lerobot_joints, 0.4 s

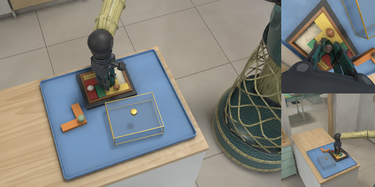R joints 120 71 53 97 99 81 -69, 704 -560 875, 0 1 -100, 100 2 0, 26. Torso joints 548. Camera 1276 27 2034, -44 -32 -84, -59 81 0
{"j1.pos": 120.3, "j2.pos": 71.4, "j3.pos": 53.3, "j4.pos": 96.9, "j5.pos": 98.7, "j6.pos": 81.0, "j7.pos": -69.2, "grip.pos": 23, "t1.pos": 547.7}

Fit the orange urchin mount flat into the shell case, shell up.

{"j1.pos": 120.9, "j2.pos": 71.5, "j3.pos": 53.5, "j4.pos": 97.0, "j5.pos": 98.8, "j6.pos": 81.6, "j7.pos": -69.2, "grip.pos": 30, "t1.pos": 547.8}
